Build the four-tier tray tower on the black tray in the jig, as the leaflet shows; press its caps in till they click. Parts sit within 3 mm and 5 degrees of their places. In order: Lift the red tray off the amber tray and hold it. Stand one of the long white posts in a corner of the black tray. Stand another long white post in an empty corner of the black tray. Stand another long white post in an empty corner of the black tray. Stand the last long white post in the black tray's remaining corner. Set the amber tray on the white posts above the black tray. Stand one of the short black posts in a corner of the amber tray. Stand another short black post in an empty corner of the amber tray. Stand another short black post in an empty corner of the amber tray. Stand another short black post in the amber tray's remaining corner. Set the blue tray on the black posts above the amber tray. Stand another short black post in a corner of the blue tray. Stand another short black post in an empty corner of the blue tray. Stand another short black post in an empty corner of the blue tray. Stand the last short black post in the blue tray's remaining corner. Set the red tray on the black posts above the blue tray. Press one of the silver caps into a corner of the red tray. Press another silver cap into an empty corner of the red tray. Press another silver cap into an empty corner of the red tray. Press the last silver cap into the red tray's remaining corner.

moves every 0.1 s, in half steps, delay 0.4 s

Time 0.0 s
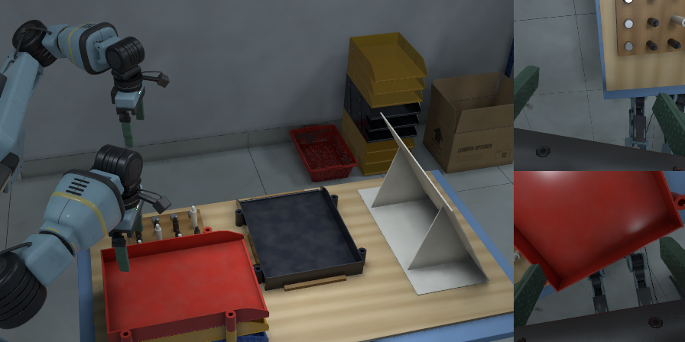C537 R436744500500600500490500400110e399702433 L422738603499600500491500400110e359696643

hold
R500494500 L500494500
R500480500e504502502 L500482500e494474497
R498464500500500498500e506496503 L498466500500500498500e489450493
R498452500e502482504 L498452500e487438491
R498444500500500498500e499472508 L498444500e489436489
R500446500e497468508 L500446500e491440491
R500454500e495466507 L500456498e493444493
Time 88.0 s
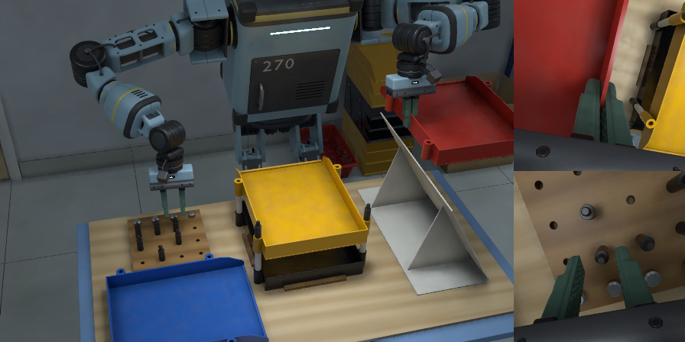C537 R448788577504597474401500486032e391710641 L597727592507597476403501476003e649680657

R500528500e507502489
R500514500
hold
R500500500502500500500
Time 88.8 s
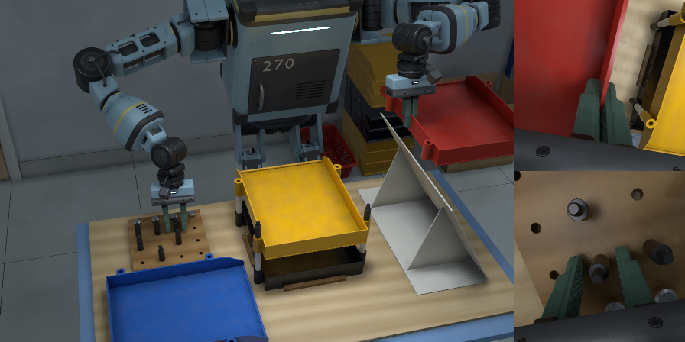C537 R448801577504597475401500486032e394713638 L597727592507597476403501477003e649680657

R500498500
R500480500
R500458500
R504428502
R510406503
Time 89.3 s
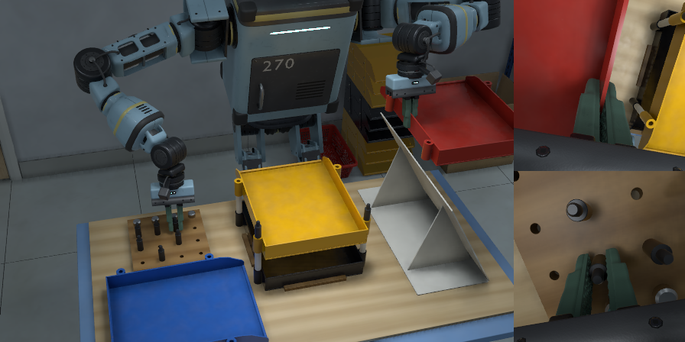C537 R448801577503597475401500487015e394713638 L597727592507597476403501476003e649680657

R521398506
R535402509500498500500
R552410513500496500500
R568420515500494500500
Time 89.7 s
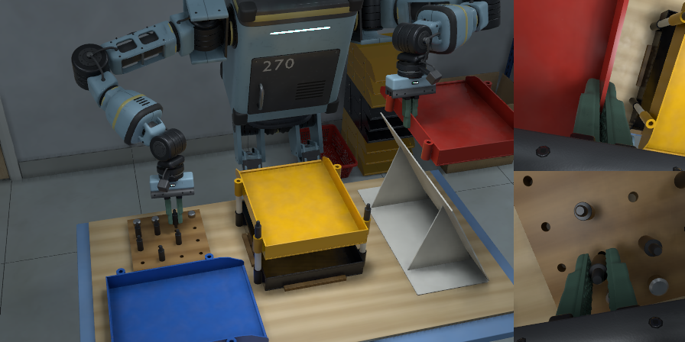C537 R448792577503597475401500487015e392711640 L597727592507597476403501477003e649680657

R582438520500490502500e531486449
R593456523500488500500
R601472524500488500500
R603486526502490500500
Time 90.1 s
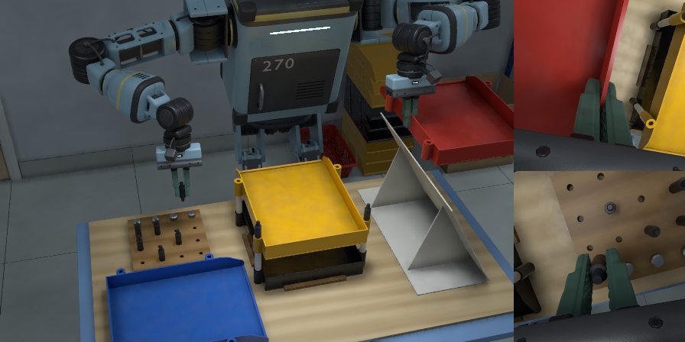C537 R456770579504597475401500486015e392707640 L597727592507597476403501476003e649680657

R605492526500490500500
R605496526500490500500e579496428
R605498526500490498500e586494433
R605498526500490498500
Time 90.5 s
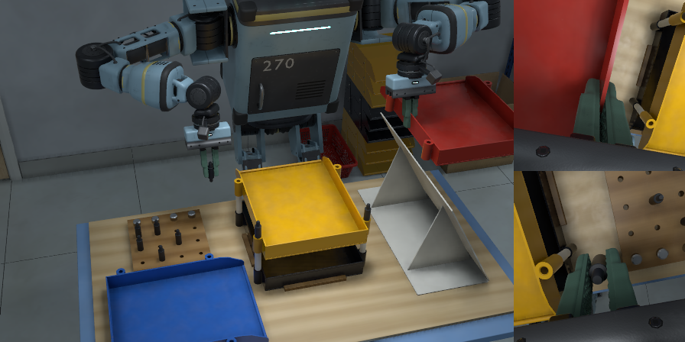C537 R476759584506597475402500478015e401705627 L597727592507597476403501476003e649680657

R605496526500490498500
R605496526500490500500
R607498527500490500500
R607498527500490500500
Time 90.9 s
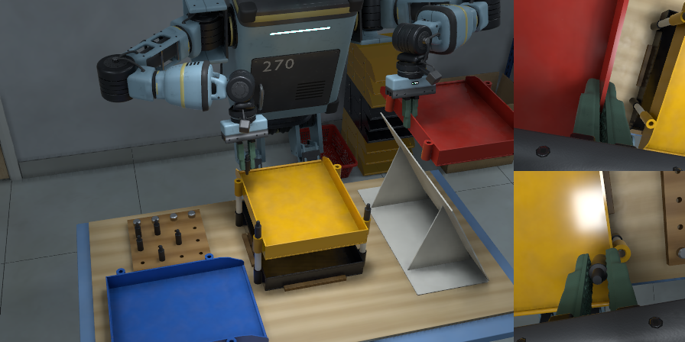C537 R499758590507597476404500471015e418705611 L597727592507597476403501476003e649680657

R605498526500488498500
R605500526500488498500
R603504526500488498500e604496492
R597508524500490500500
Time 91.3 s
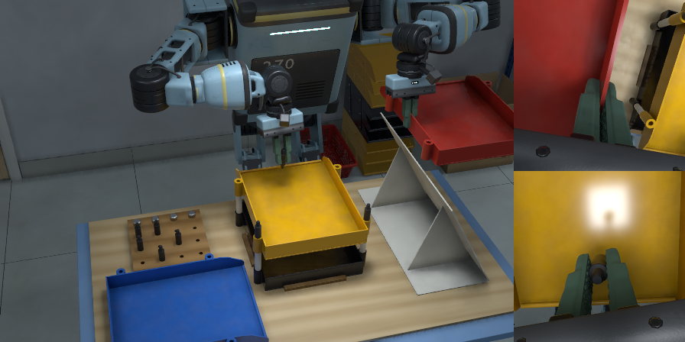C537 R523758595509597476407500464015e440705600 L597727592507597476403501476003e649680657

R572512517
R543514510
R517510504
R502504502
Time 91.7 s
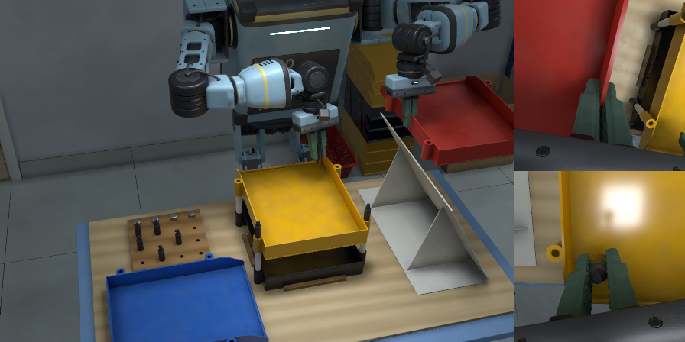C537 R546758601511597477410500456015e464705596 L597727592507597476403501476003e649680657

hold
hold
R500508502
R500516502
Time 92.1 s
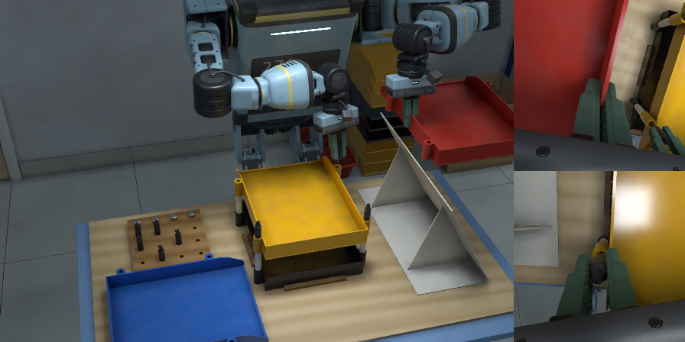C537 R557760604512597478411500454015e475706597 L597727592507597476403501476003e649680657

R500520502
R500518500
R500518500
R500518500
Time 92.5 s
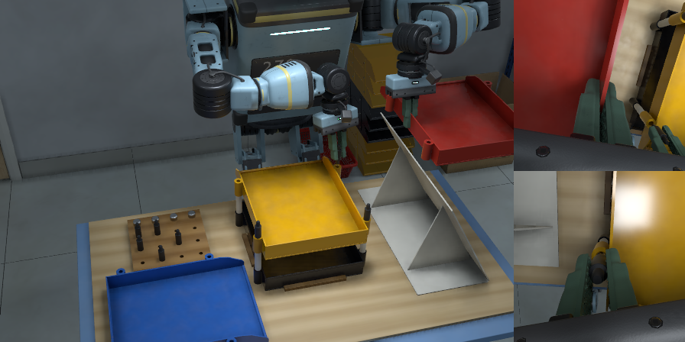C537 R557761604512597478411500454015e475707597 L597727592507597476403501477003e649680657

R500512500
hold
hold
R500502500500500500517
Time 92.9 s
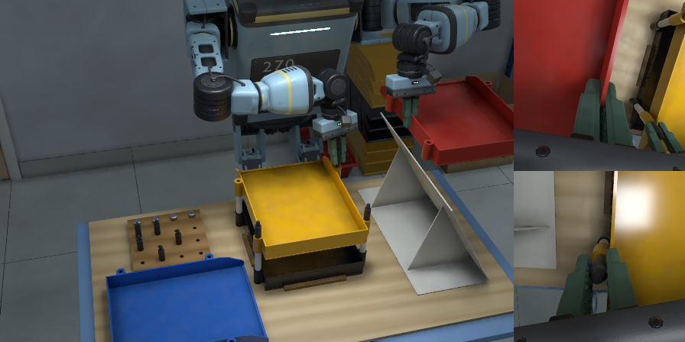C537 R557765604512597478411500454015e475709597 L597727592507597476403501476003e649680657

hold
hold
hold
R500488502
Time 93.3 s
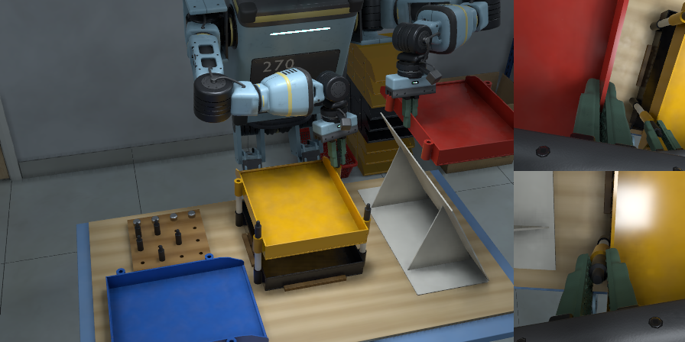C537 R557767604512597477411500454016e475710597 L597727592507597476403501476003e649680657

R500468500
R496440498
R492412497
R477402492
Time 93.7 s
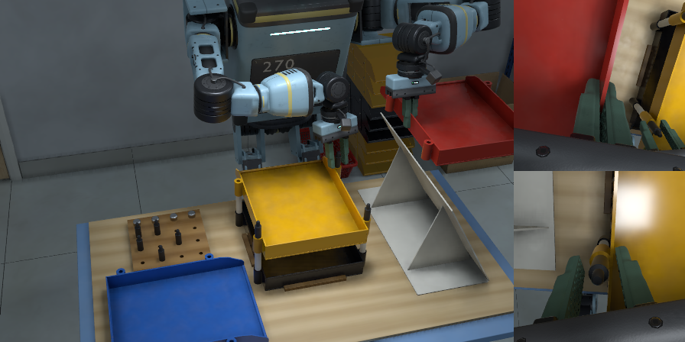C537 R557767604512597478411500454032e475710597 L597727592507597476403501477003e649680657

R452408483
R427436473500504500500
R408472467500510500500
R398504462500512500500
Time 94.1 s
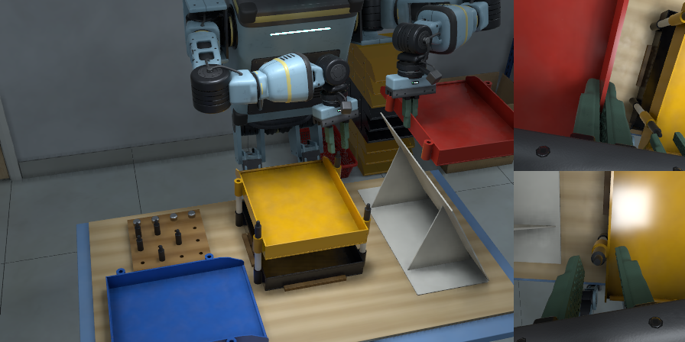C537 R555749603512597477411500454032e473700597 L597727592507597476403501477003e649680657

R398526462500512500500
R400538464500512502500
R402544466500510502500
R404546465500510500500
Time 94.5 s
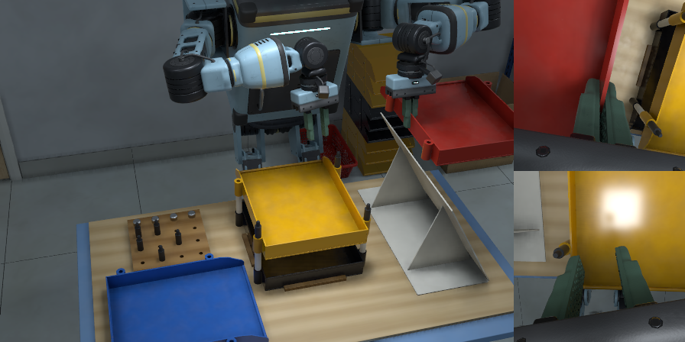C537 R536741596511597477409501459032e453697597 L597727592507597476403501477003e649680657

R404546465500510500500
R404546465500508500500
R404546465500508500500e421514550
R404546465500510502500e427510552
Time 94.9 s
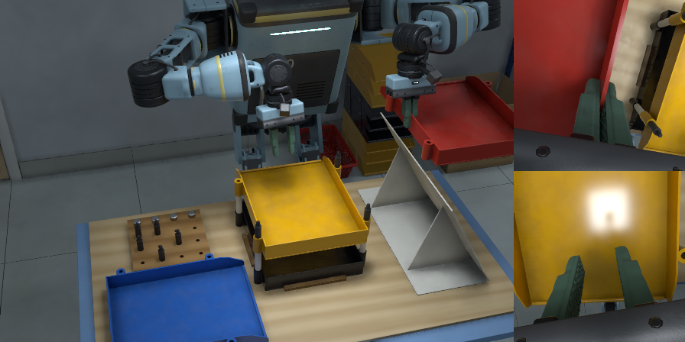C537 R514750588509597476406501467032e432703603 L597727592507597476403501477003e649680657

R404544465500510502500e435510553
R404546465500510500500
R404546463500510500500
R404550465500510500500
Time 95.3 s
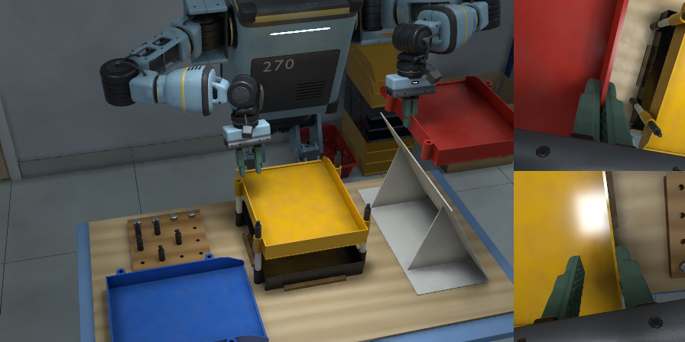C537 R495759581508597475404501472032e417707611 L597727592507597476403501477003e649680657

R406550465498510500500
R408554465498510500500
R412560469500510500500
R431558475
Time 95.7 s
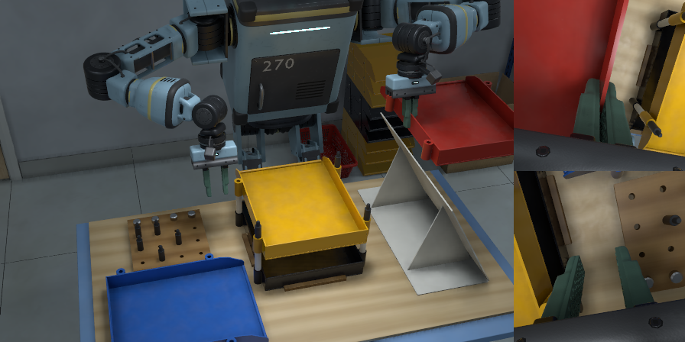C537 R474770574506597475402500479032e404709623 L597727592507597476403501477003e649680657

R458550484
R481532492
R494514499
hold
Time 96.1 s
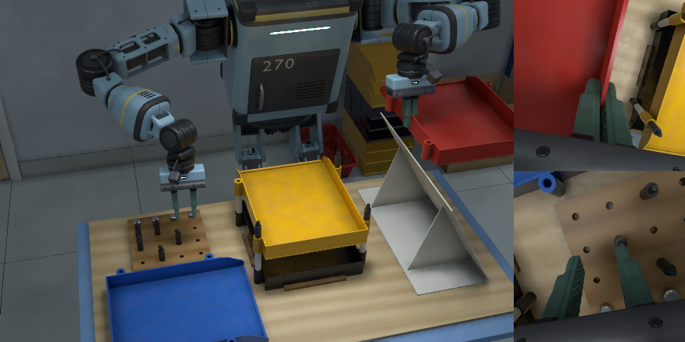C537 R454782567504597475401500486032e397711632 L597727592507597476403501476003e649680657

hold
hold
R500520500
R500540498500502500500
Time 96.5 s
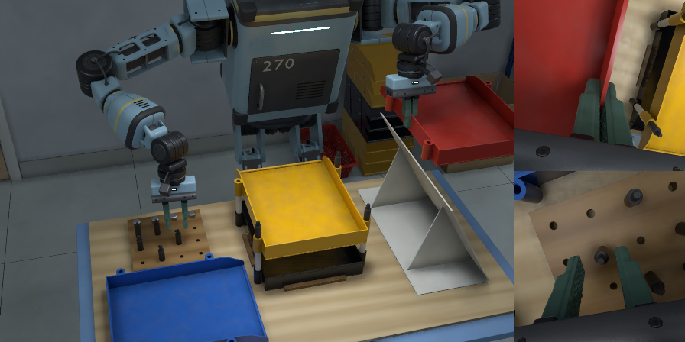C537 R451788565504597475401500486032e397713633 L597727592507597476403501476003e649680657

R500546500
R500540500e507508491
R500534500e507506491
R500526500e505506493
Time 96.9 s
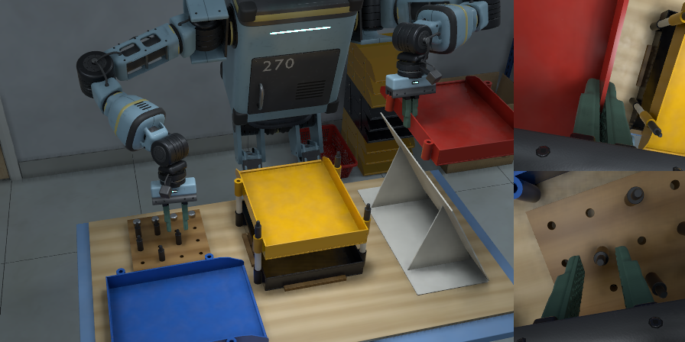C537 R450793565503597475401500487032e398715632 L597727592507597476403501476003e649680657

R500516502
R500506500
hold
R500500500500500500468
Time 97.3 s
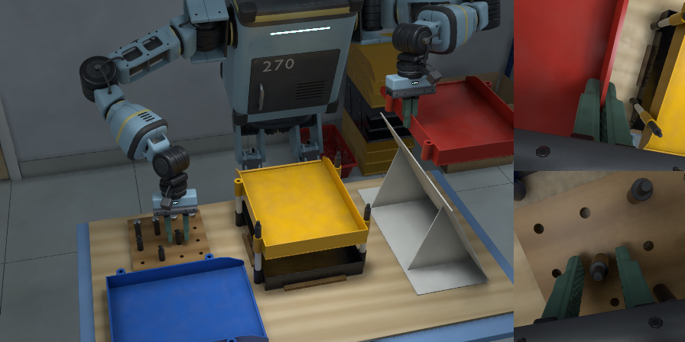C537 R451800565503597475401500487032e399716631 L597727592507597476403501477003e649680657

hold
hold
hold
R500496500
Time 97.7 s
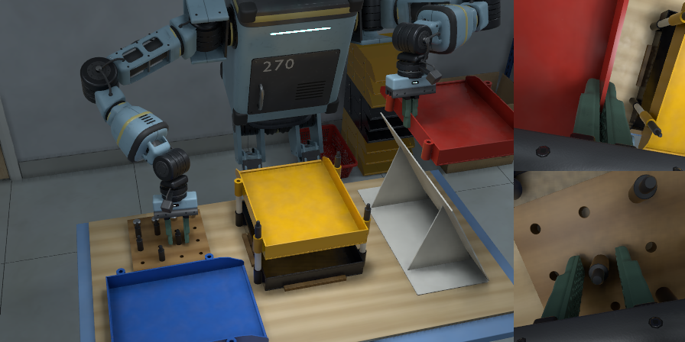C537 R451801565503597475401500487026e399717630 L597727592507597476403501477003e649680657

R500480500
R502460502
R515436511500498500500
R532418519
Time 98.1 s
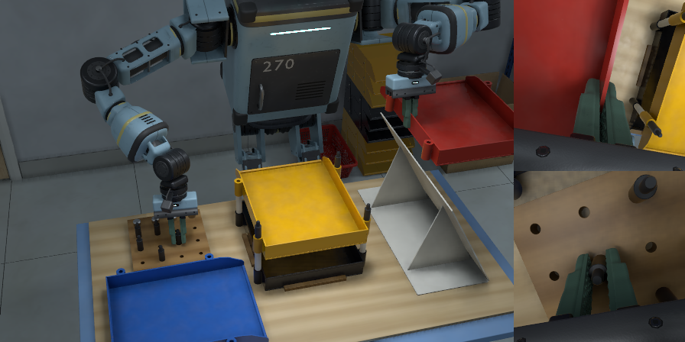C537 R451801565503597475401500487015e399717630 L597727592507597476403501476003e649680657

R551418531500496500500
R564426538500492500500
R573436543500490500500
R577440545502492500500
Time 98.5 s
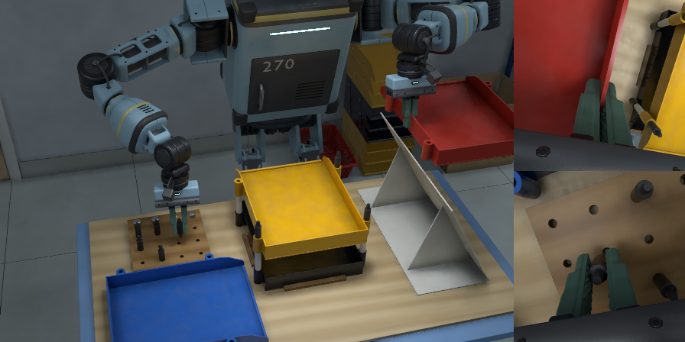C537 R454788567504597474401500486015e397713632 L597727592507597476403501477003e649680657

R577442547502492500500e527486465
R577442547500492500500e534482460
R575448545500492500500
R570454541502490500500
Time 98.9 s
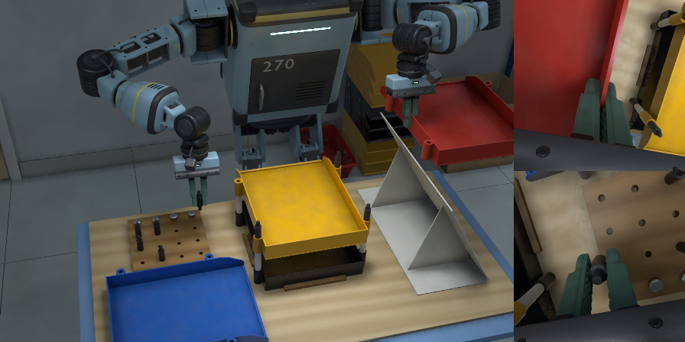C537 R467774575505596474402500481015e398711630 L597727592507597476403501476003e649680657

R551478531
R530498517
R513506509
hold
